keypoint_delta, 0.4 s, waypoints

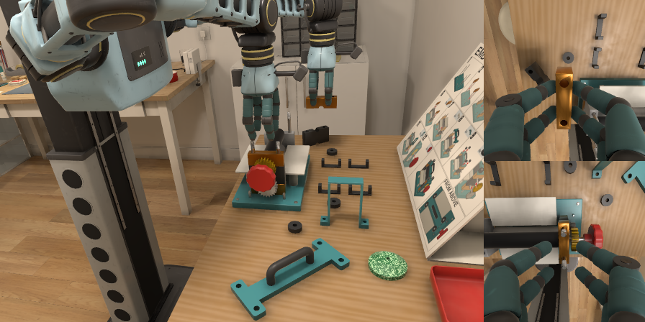R 15 287 685, 0 100 0, -25 0 -97, 28, tips 19 -22 131, 19 22 131, -19 22 131, -19 -22 131. L 170 305 886, -2 100 0, -24 0 -97, 11, tips 18 13 130, 19 -14 130, -19 -14 130, -19 13 130. Base. Camera 1257, -5 46 89, 99 10 0

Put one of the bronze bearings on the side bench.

R500500499501499506499500497t500500500i500500500m500500500r500500500 L577566528506500509501500489t500479489i500533479m500533479r500467479 B500500500
